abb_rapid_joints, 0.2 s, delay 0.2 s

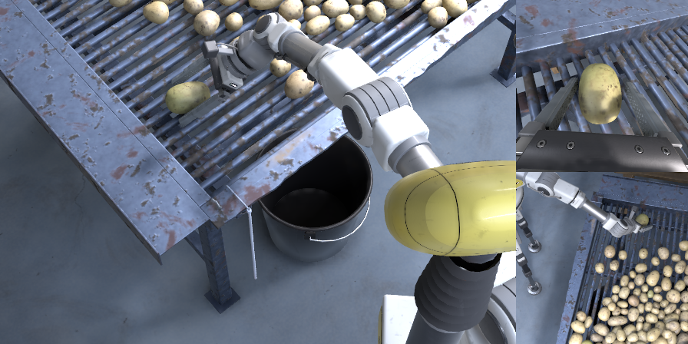R joints -33 86 3 35 57 56 72, 530 553 776, -19 74 -64, 96 29 4, 80. Torso joints 272. Camera -406 273 2154, 49 7 -87, 9 -100 -3
MoveAbsJ [-32.7,86.0,3.2,35.3,56.7,56.0,72.0], vmax, fine, tool0;
g_MoveTo 80.0;
Set_torso [272.4];

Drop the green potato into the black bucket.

MoveAbsJ [-32.8,86.4,3.2,34.7,56.6,56.0,72.2], vmax, fine, tool0;
g_MoveTo 40.0;
